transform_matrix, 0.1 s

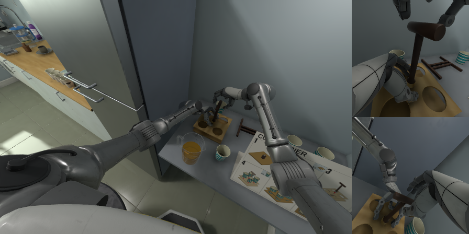R 753 -52 229, 15 27 -95, 40 86 30, 48, tips 13 19 134, 26 83 135, 7 83 135, -11 43 71. L 752 -48 73, -17 -65 -74, -94 32 -7, 56, tips 13 -15 134, 26 -87 135, 7 -87 136, -11 -44 71. Base. Head 17 49. Camera 130 23 769, 63 20 -75, 30 -95 0
right matrix: -0.904 0.403 0.145 0.753 0.428 0.863 0.268 -0.052 -0.018 0.304 -0.952 0.229; gripper: 0.048; thumb: 0.013 0.019 0.134; index: 0.026 0.083 0.135; middle: 0.007 0.083 0.135; ring: -0.011 0.043 0.071
left matrix: -0.283 -0.944 -0.170 0.752 -0.689 0.324 -0.648 -0.048 0.667 -0.067 -0.742 0.073; gripper: 0.056; thumb: 0.013 -0.015 0.134; index: 0.026 -0.087 0.135; middle: 0.007 -0.087 0.136; ring: -0.011 -0.044 0.071
base: 0.000 0.000 0.000
head: 0.302 0.850

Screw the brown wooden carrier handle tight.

right matrix: -0.884 0.427 0.193 0.754 0.468 0.810 0.353 -0.053 -0.006 0.402 -0.916 0.232; index: 0.026 0.082 0.135
left matrix: -0.285 -0.944 -0.169 0.750 -0.691 0.324 -0.646 -0.048 0.665 -0.068 -0.744 0.068; gripper: 0.057; thumb: 0.013 -0.012 0.134; middle: 0.007 -0.086 0.136
head: 0.303 0.850
